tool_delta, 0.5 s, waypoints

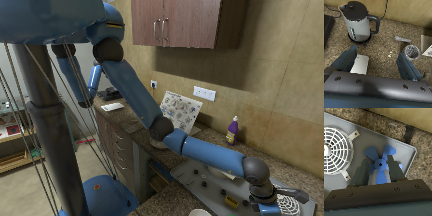R 382 522 302, 48 87 -14, -29 1 -96, 44. L -371 305 1317, 53 71 47, 67 0 -75, 94. Base. Camera 1326, 1 39 92, 100 -3 0

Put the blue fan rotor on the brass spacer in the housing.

R499503505499501501500 L500499501 B500500500
